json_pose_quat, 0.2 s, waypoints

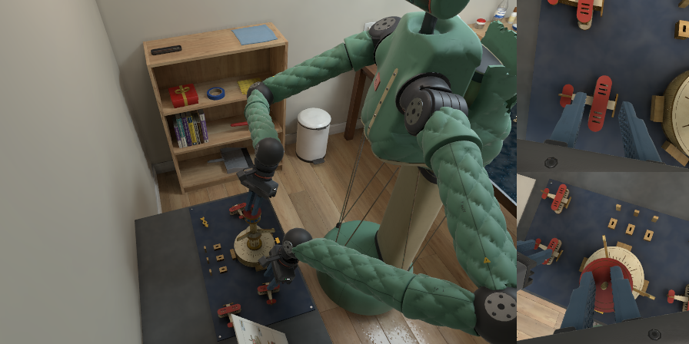R 608 336 245, 29 35 -89, 76 -65 0, 18. L 555 502 84, 40 7 -91, 18 -98 0, 37. Camera 564 1054 1136, 2 -71 -71, -100 1 -3
{"right": {"position": [0.608, 0.336, 0.245], "rotation": [0.099, -0.884, -0.405, -0.212], "gripper": 0.018}, "left": {"position": [0.555, 0.502, 0.084], "rotation": [0.017, -0.974, -0.087, -0.207], "gripper": 0.037}}

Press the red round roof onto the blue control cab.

{"right": {"position": [0.608, 0.335, 0.252], "rotation": [0.098, -0.886, -0.401, -0.209]}, "left": {"position": [0.555, 0.503, 0.084]}}
